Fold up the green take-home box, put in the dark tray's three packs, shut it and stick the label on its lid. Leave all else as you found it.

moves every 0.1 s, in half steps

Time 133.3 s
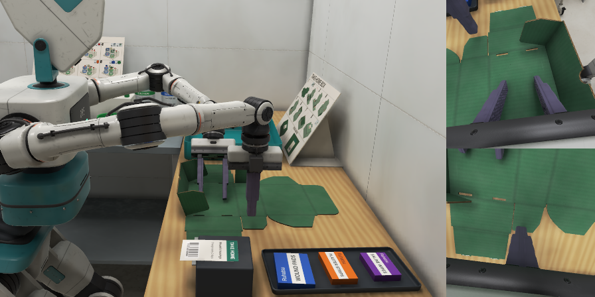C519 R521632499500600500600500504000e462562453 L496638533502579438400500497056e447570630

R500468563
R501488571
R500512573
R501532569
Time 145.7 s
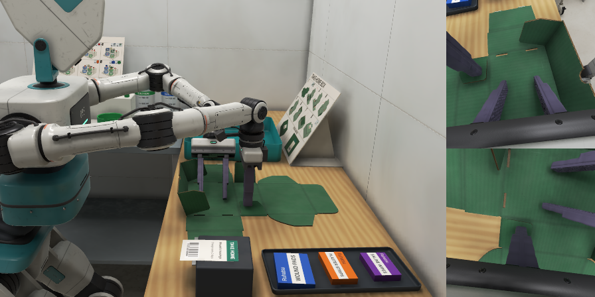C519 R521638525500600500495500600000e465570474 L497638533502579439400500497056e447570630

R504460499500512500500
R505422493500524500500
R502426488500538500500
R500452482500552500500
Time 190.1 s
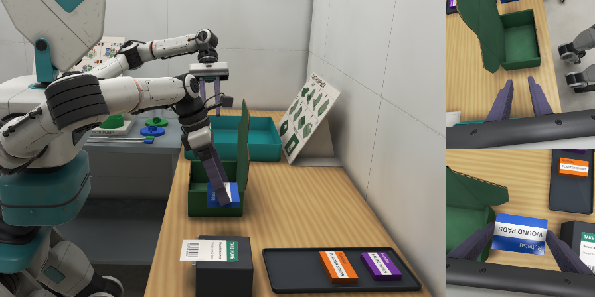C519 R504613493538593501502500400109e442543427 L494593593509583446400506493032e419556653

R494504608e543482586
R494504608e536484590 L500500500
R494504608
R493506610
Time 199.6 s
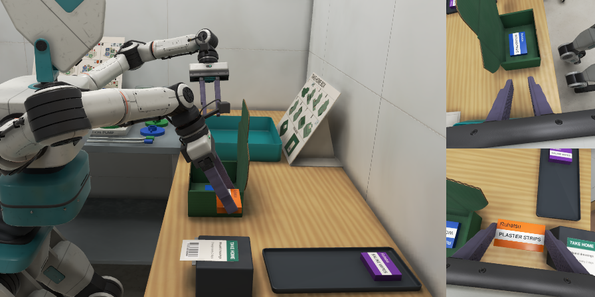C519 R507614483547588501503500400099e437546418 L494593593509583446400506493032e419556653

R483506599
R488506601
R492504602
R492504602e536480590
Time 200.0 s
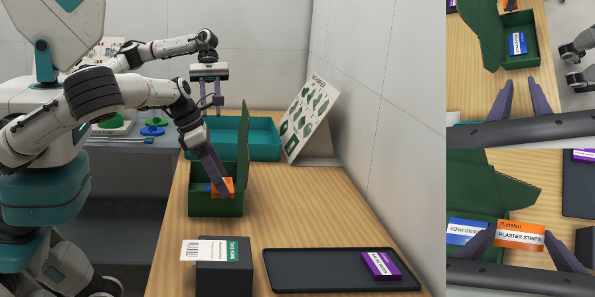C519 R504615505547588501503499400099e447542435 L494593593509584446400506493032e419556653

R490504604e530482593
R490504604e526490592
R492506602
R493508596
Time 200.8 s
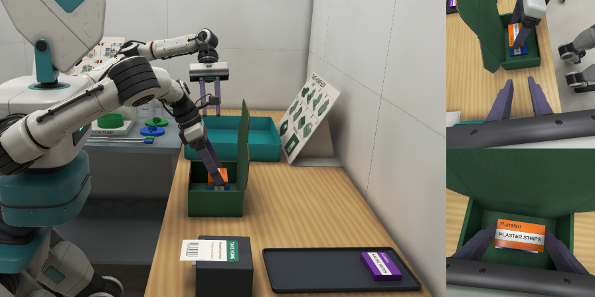C519 R501625539547589501503500400099e457544468 L494593593509583446400506493032e419556653

R498556500
R500536500500500500500
R500518500
hold
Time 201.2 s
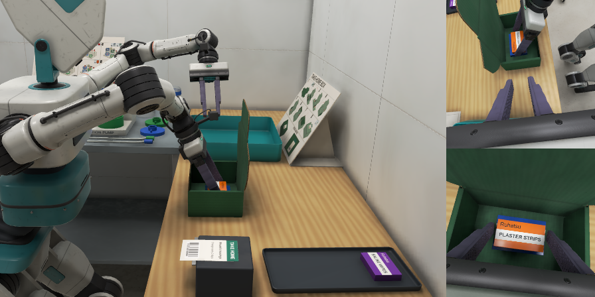C519 R501634539547588501503500400111e459548469 L494593593509583446400506493032e419556653

hold
hold
hold
R500454500e487474494
R501412496500500500488e478456483
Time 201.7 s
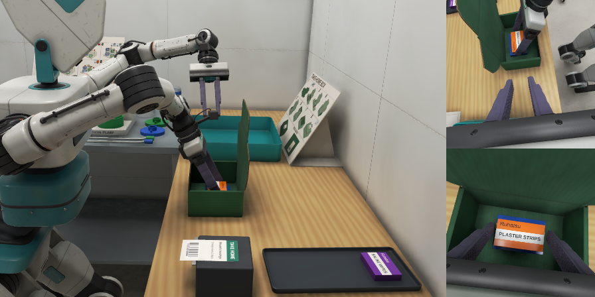C519 R501631539547588501503500400111e458545469 L494594593509583446400506493032e419556653

R501412476
R505440450
R508466422
R509484404
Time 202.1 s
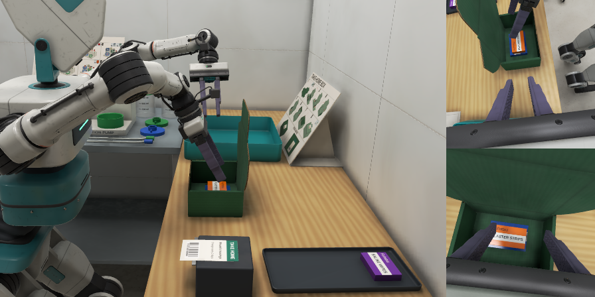C519 R502616529547588502503500400099e453539457 L494593593509583446400506493032e419556653

R508494394
R508496392e468506405
R510496392e462508410
R510494394
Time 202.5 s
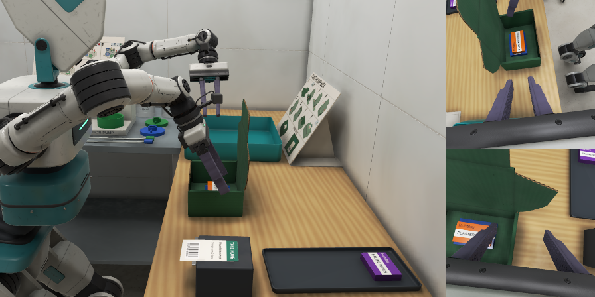C519 R504615509547588502503501400099e446541435 L494593593509583445400506493032e419556653

R510494394
R514496397
R525496404498500498500
R539494416499500494500e466522453
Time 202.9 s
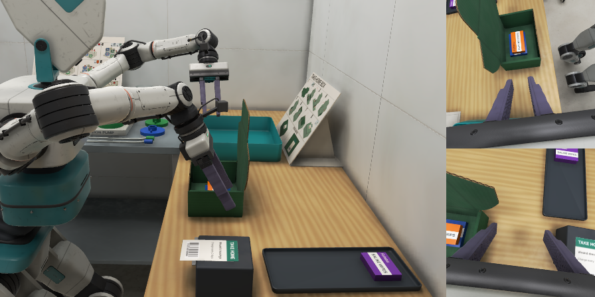C519 R508614483548588502504500400099e437548418 L494593593509583446400506493032e419556653

R557494433499502490500e481516473
R576494448500500488500e496516487
R592496460500500486500e512516502
R603494467500500482500e519514509
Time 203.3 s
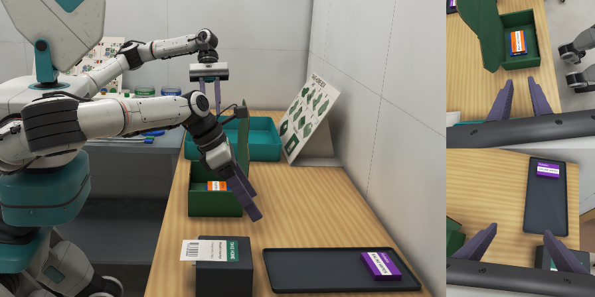C519 R523613471555584502504500400099e435551414 L494593593509583446400506493032e419556653

R607494472501500480500e524512515
R607494472501498480500
R606494474501498480500
R608496476501498478500
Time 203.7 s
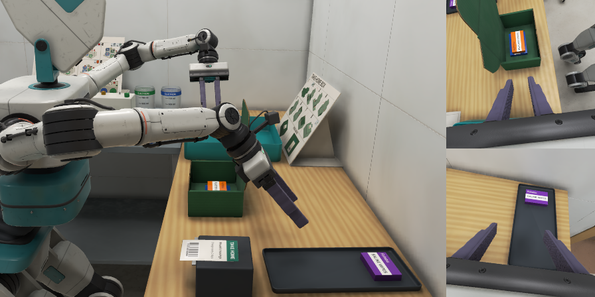C519 R547612464566575503505500400099e441555418 L494593593509583446400506493032e419556653

R606506476501500478500
R602518475501500480500
R600530477500498482500e541536538
R598540479500498482500e543542544
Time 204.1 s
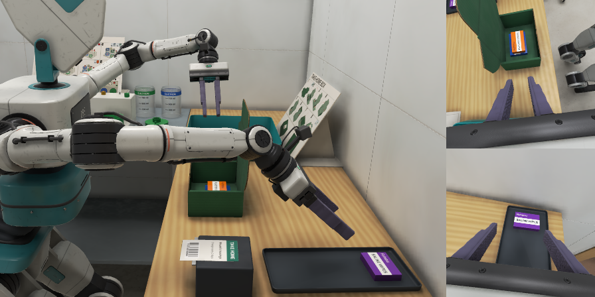C519 R567614459575567504505500400099e450562425 L494593593509583446400506493032e419556653

R596542478503500480500
R589540482502500482500
R556526489502500488500
R520508499
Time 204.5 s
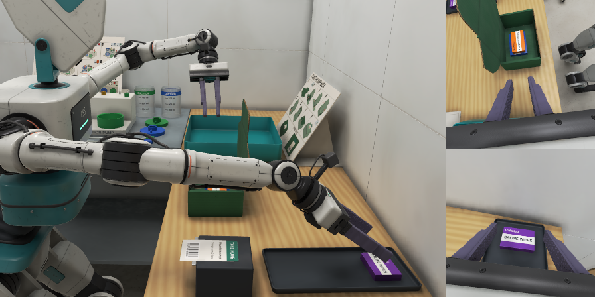C519 R586624453582557505506500400099e458573435 L494593593509583446400506493032e419556653

hold
hold
hold
hold
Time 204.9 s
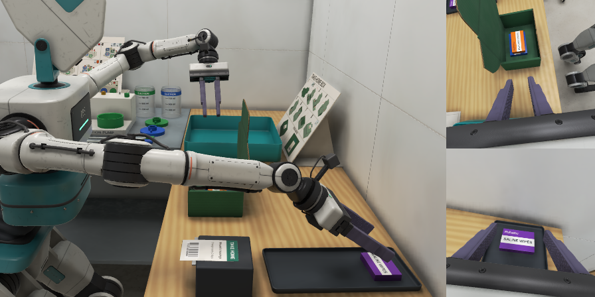C519 R587623454583556505506500400099e458574435 L494593593509583446400506493032e419556653

hold
R500500502
hold
R500500502
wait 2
R514524502
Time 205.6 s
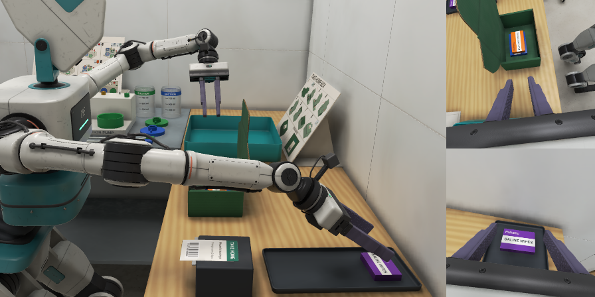C519 R587623454583556505506500400099e458574435 L494593593509583446400506493032e419556653

R526546501
R520550501
R508538499
R502534500
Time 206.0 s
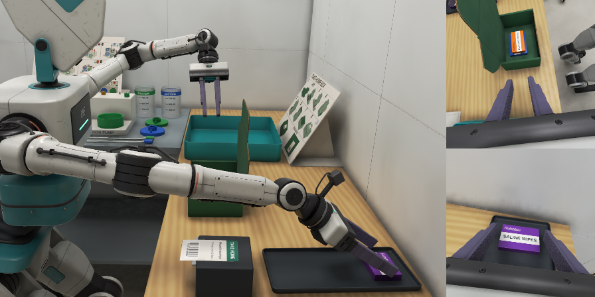C519 R590633454583556505506500400099e461581442 L494593593509583446400506493032e419556653

R502532500
R500520500
hold
R500500500
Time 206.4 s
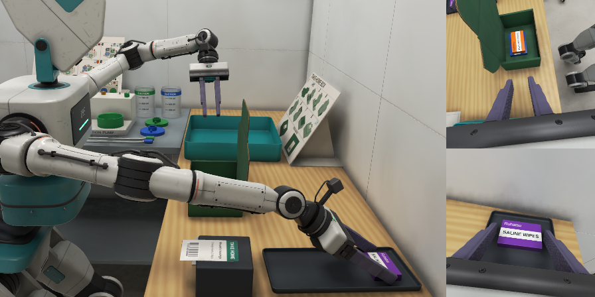C519 R591637454583556505506500400099e462584443 L494593593509583446400506493032e419556653

R500500500498500500497
hold
R500500500500500500500
hold
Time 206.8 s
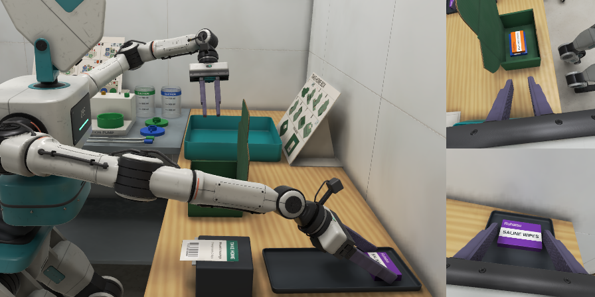C519 R591637454583556504506500400096e462584443 L494593593509583446400506493032e419556653

R500500500500500500497
hold
R500500500500500500497
hold
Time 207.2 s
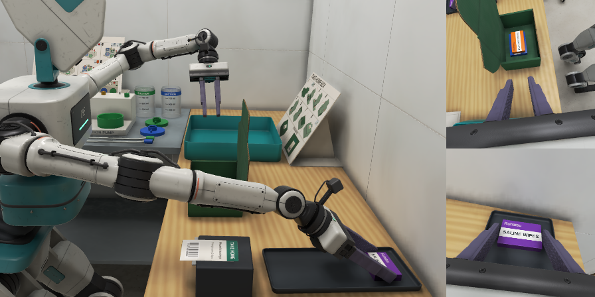C519 R591637454583556504506500400090e462584443 L494593593509583446400506493032e419556653

R500500500500500500497
hold
R500500500500500500497
hold
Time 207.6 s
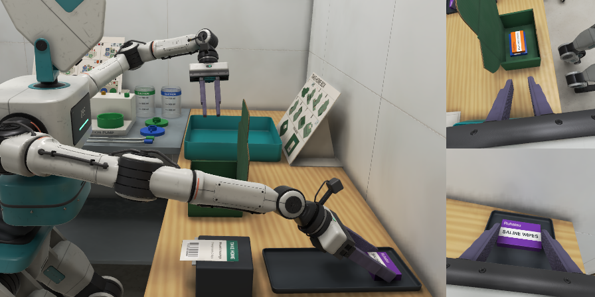C519 R591637454583556504506500400084e462584443 L494593593509583446400506493032e419556653

R500500500500500500497
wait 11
R500500498
hold
hold
hold
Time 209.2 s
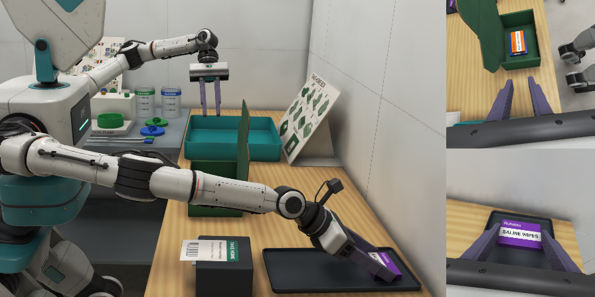C519 R591637454583556504506500400084e462584443 L494593593509583446400506493032e419556653

R498468500
R492436501
R473420508
R450426513
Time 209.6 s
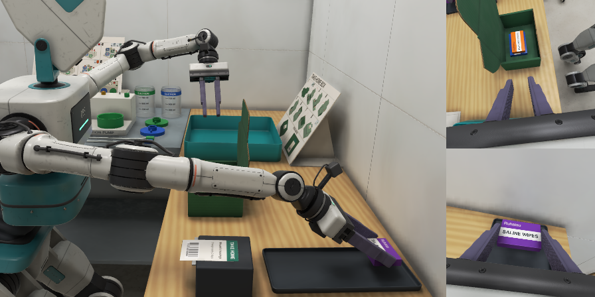C519 R588626455583556504506499400084e459576437 L494593593509583446400506493032e419556653

R435430516
R427436518502502500500e453434443
R418454521
R410474524
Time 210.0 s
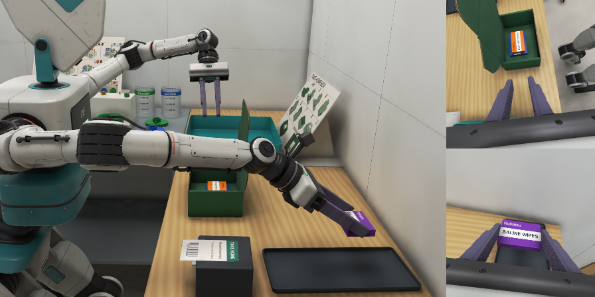C519 R572612459583555504505500400084e449562424 L494593593509583445400506493032e419556653

R404492525
R402500527
R402504527e457494460
R402502527500502502500
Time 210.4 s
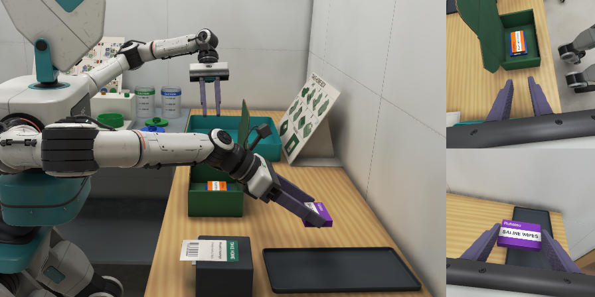C519 R554611464583555504505500400084e439560414 L494593593509583445400506493032e419556653

R400504527
R400502527
R402502527e469502476
R403504529e476496485
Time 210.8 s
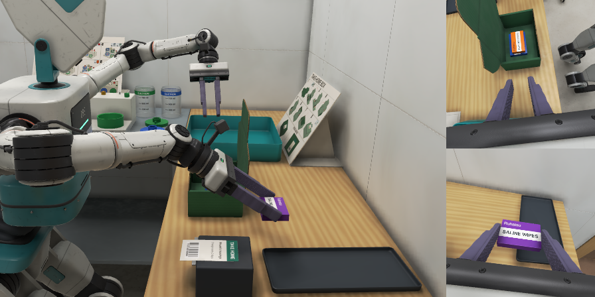C519 R529612471583556503504500400084e431561407 L494593593509583446400506493032e419556653

R412504537500502500500
R425506547
R441506563
R453506577e553470554
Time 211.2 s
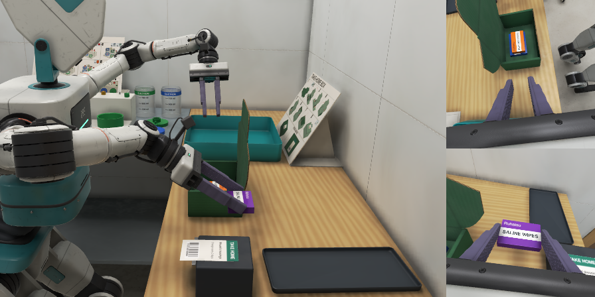C519 R514612479583555502503500400084e434559409 L494593593509583446400506493032e419556653

R468506589e567464575
R479504598e572468592
R482506603e569474600
R482506603e563486605
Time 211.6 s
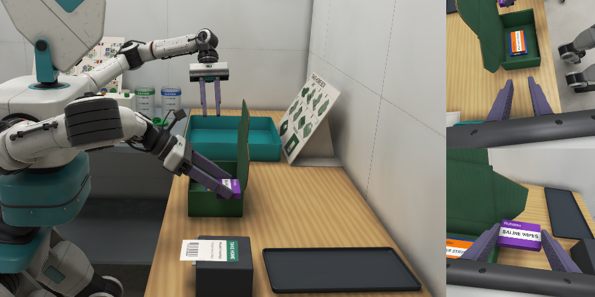C519 R507614501583556502503500400084e449552429 L494593593509584446400506493032e419556653

R484504603e552490608
R485504601e542494609
R485504601e532498607
R485506599e524504604
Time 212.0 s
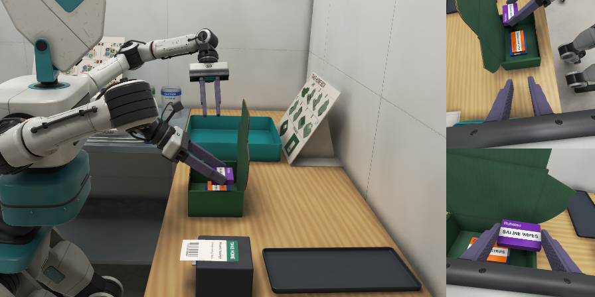C519 R503615524583556502502500400084e459551453 L494593593509584446400506493032e419556653

R486516589e518510593
R489530569e512518576
R495548540e512530548
R498560514502498500511e511534526
